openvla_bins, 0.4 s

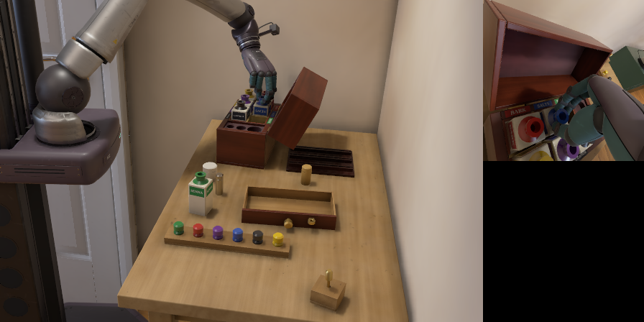R 60 -177 1500, -5 91 41, 53 38 -76, 15, tips 15 30 124, 24 60 125, 6 60 126, -10 42 56, -22 41 51. Base. Camera 667, 3 -89 -45

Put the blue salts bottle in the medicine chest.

128 128 128 128 128 128 3 127 114 132 129 134 130 128 135 131 128 128 128 128 128 128 128 128 128
